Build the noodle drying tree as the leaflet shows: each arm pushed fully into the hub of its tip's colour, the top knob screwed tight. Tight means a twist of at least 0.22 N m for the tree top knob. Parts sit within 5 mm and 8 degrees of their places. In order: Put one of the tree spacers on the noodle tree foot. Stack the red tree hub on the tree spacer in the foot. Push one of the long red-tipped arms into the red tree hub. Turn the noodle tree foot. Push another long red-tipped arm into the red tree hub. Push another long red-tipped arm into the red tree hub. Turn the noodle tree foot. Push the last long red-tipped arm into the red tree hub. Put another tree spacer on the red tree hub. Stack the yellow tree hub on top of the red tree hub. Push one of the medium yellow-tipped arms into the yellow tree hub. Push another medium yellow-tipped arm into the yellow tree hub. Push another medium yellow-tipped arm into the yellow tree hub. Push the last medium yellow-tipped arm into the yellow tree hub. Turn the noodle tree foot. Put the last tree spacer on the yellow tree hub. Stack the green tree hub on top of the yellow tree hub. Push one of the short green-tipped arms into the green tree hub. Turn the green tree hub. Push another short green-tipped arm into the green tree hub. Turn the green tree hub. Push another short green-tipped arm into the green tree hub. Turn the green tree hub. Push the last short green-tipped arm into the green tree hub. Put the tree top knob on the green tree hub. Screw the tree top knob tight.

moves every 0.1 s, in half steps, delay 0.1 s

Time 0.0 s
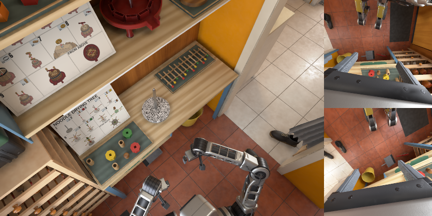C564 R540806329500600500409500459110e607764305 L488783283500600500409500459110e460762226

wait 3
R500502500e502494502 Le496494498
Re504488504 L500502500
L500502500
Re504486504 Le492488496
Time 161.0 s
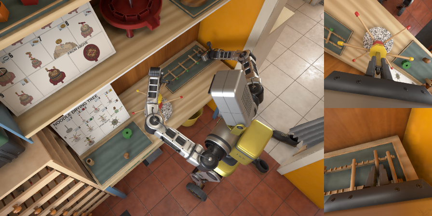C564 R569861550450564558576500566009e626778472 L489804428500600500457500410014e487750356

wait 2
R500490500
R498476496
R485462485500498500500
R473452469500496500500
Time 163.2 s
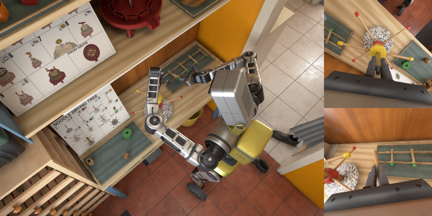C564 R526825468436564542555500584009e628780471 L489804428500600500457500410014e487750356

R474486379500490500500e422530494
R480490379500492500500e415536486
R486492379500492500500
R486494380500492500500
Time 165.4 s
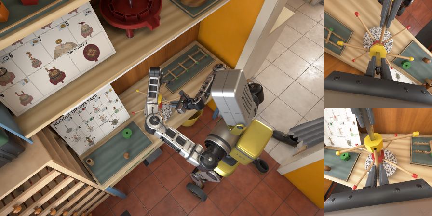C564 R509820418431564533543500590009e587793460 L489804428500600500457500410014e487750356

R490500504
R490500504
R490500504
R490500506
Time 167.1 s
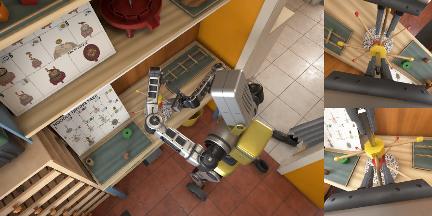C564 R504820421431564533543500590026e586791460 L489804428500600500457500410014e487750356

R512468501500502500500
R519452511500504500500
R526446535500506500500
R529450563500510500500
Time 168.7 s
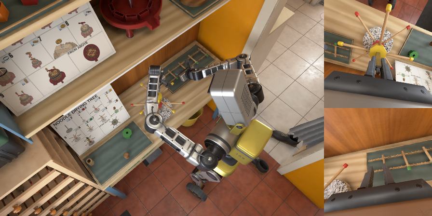C564 R524831487449565556574500567026e622784470 L489801428500600499428500430014e488749356

R507522520 L504496500502514502500
R504510506 L504500500
L502500498
L502496496e500498500
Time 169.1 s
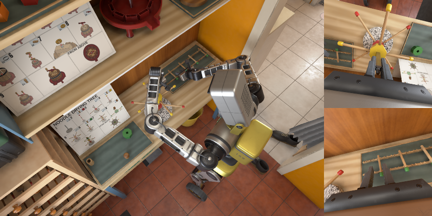C564 R525836491450564558576500566026e622786470 L489804428500600500422500438014e487750356

L502498498
hold
L504498496
hold
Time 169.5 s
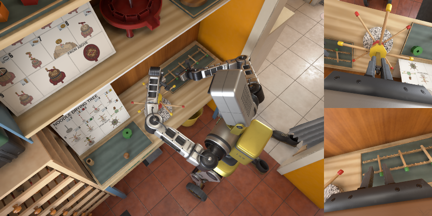C564 R525836491450564558576500566026e622786470 L488804429500600500422500437014e488751356

hold
hold
hold
R502496498
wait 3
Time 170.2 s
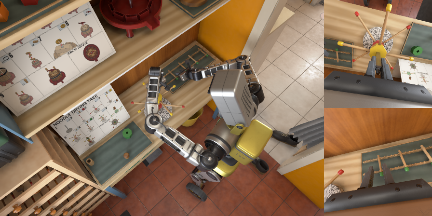C564 R525836491450564558576500566026e622786470 L488804429500600500422500437014e488751356

L502484498
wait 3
R502496498 L502482498
R502496498
hold
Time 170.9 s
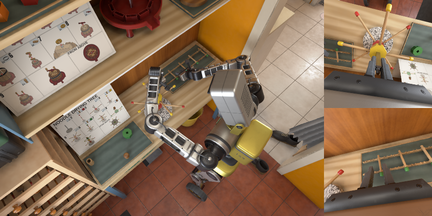C564 R525836491450564558576500566026e622786470 L488804429500600500422500437014e488751356

hold
L502498498500500500528
hold
hold
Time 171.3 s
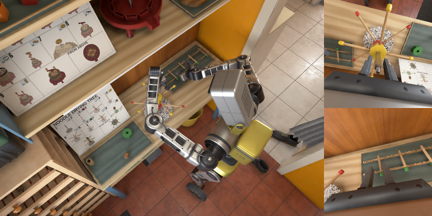C564 R525835491450564558576500566026e622786470 L488803429500600501422500437042e487750356

hold
hold
hold
hold
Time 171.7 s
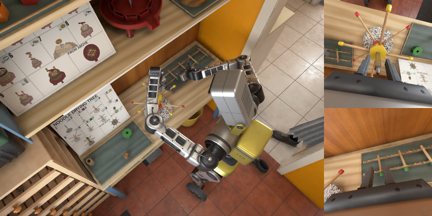C564 R525835491450564558576500566026e622786470 L489803428500600500422500437042e488750356

hold
hold
L502498498
L502490498500502500500
L500464500
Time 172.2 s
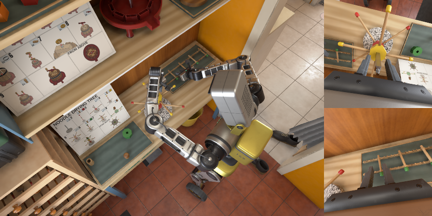C564 R525835491450564558576500566026e622786470 L489803428500600500422500438042e487750356

L500440500
L500428498500498500500
L496430494500492500500
L483446483500478500500
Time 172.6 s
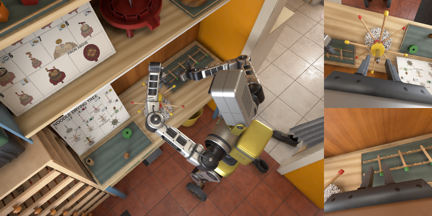C564 R525835491450564558576500566026e622786470 L489790428500600500422500437042e489745356

L469466469500462500500
L452484452500442500500
L437496437500424500500
L429506427500412498500
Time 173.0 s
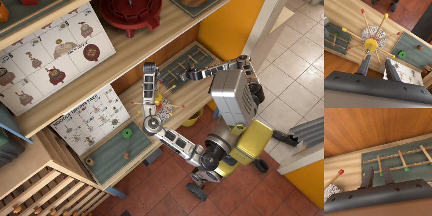C564 R525835491450564558576500566026e622786470 L481784420500600500449500414042e486741350

L428512425500408498500
L429520427500408496500
L427526427502408494500
L427532427504408494500
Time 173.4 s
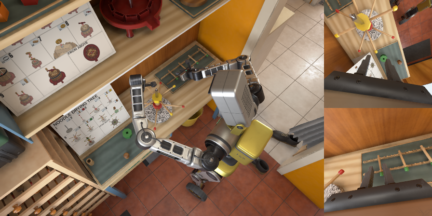C564 R525835491450564558576500566026e622786470 L463788401502600502524501403042e477744331

L429536427504408494500e483514427
L431538429506410492500
L433538433510414492500
L437538441514422493500
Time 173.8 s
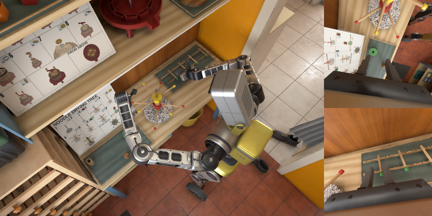C564 R525835491450564558576500566026e622786470 L450795387504600508575502434042e475746319

L442534449518430497500
L448532456524438499500
L450532460528444501500
L450532460528446503500
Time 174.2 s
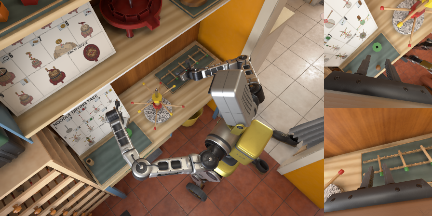C564 R525835491450564558576500566026e622786470 L437803376499597525598506481042e474752303

L450530460528446503500
L450528462530446503500
L450530460530446503500
L450532458530446503500
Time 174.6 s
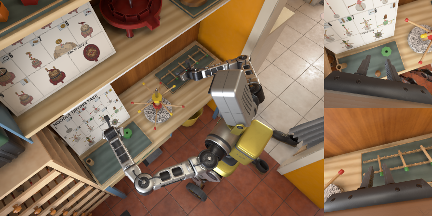C564 R525835491450564558576500566026e622786470 L425810367481588543596507529042e479759285

L448532456528446503514
L446536454522446507500
L446544452518444509500e513506477
L446550448515442511500
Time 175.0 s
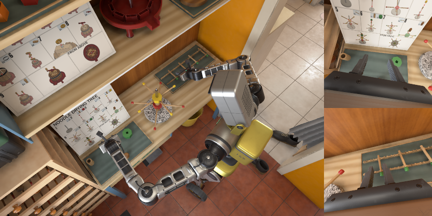C564 R525835491450564558576500566026e622786470 L415817358461579546579503561056e482762278

L443552447511440514500
L443556445509440514500
L445558444509440514500
L445556446507442514500
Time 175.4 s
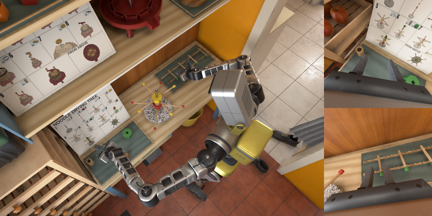C564 R525835491450564558576500566026e622786470 L403829346436571530544502590056e483765278

L446556452507448512500
L450552462504460510500
L459546474502472506500
L471532487
